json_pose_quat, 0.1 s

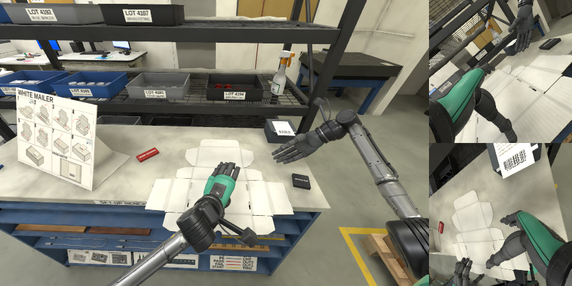R 526 -313 306, -13 94 -31, 54 -20 -82, 96, tips 15 -12 123, 21 102 125, 4 106 125, -13 107 122, -28 104 102. L 410 -104 253, 39 -23 -89, -77 44 -46, 96, tips 15 37 106, 21 -129 107, 4 -130 108, -13 -131 105, -30 -124 85. Base. Head -8 36. Camera 110 -12 710, 77 -11 -63, -14 -99 1
{"right": {"position": [0.526, -0.313, 0.306], "rotation": [0.575, -0.766, -0.265, -0.115], "gripper": 0.096, "thumb": [0.015, -0.012, 0.123], "index": [0.021, 0.102, 0.125], "middle": [0.004, 0.106, 0.125], "ring": [-0.013, 0.107, 0.122], "little": [-0.028, 0.104, 0.102]}, "left": {"position": [0.410, -0.104, 0.253], "rotation": [0.116, -0.488, 0.841, -0.205], "gripper": 0.096, "thumb": [0.015, 0.037, 0.106], "index": [0.021, -0.129, 0.107], "middle": [0.004, -0.130, 0.108], "ring": [-0.013, -0.131, 0.105], "little": [-0.030, -0.124, 0.085]}, "base": [0.000, 0.000, 0.000], "head": [-0.141, 0.628]}

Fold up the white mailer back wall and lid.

{"right": {"position": [0.540, -0.313, 0.301], "rotation": [0.628, -0.739, -0.199, -0.141], "index": [0.021, 0.106, 0.124]}, "left": {"position": [0.409, -0.104, 0.253], "index": [0.022, -0.129, 0.107], "middle": [0.004, -0.131, 0.108], "little": [-0.031, -0.125, 0.083]}}
